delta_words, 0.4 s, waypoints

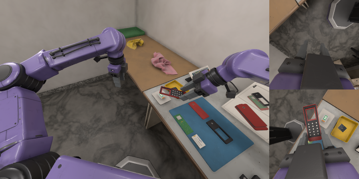R 232 346 285, -46 87 17, 35 0 94, 47. L -79 353 375, 0 100 0, -30 0 -96, 45. Base. Head 11 48. Camera 504, 0 75 67, 100 0 0

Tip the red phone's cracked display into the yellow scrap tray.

R right 0 close 10 L right 0 tipaway 0 B500500449 E499500
